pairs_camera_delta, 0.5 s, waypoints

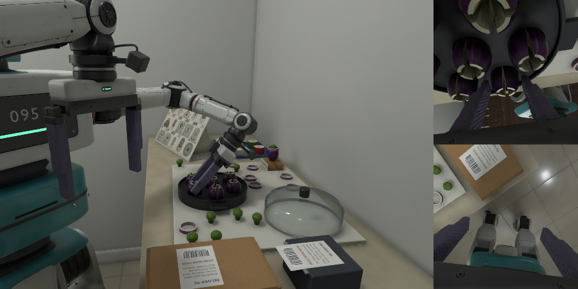R -195 55 502, -2 96 28, -52 23 -82, 128. L -72 133 933, -63 77 12, 16 28 -95, 56. Base. Camera 455, 2 -96 -28

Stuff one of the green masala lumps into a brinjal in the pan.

R: position x=+0 y=+0 z=+0 | L: position x=+35 y=-32 z=-39 rotation rx=+1.6 ry=+2.6 rz=-9.0 grip=-17 | base forward=+0 left=+0 turn_left=+0.0
